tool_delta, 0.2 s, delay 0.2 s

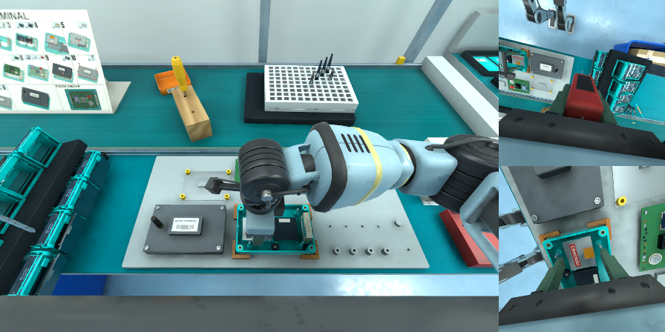R 18 468 177, -1 100 0, 1 0 100, 66. L -322 155 111, 1 100 -1, -100 1 0, 42. Base. Head 0 54. Camera 515, 0 81 58, 100 0 0

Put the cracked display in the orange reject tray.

R500500512500500500500 L500500499500500500491 B500500500
